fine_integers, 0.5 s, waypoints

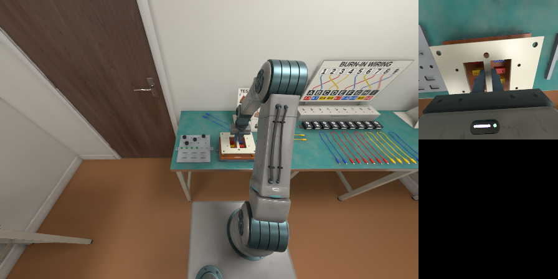R 543 -33 897, 0 0 -100, -1 -100 0, 13. Base. Camera 0 149 1572, 63 -1 -78, -1 -100 0
54278,-3330,89711,-31410,103,-9,1347,0,0,0

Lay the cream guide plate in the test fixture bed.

54331,-3420,88563,-31411,102,2,0,1,0,3
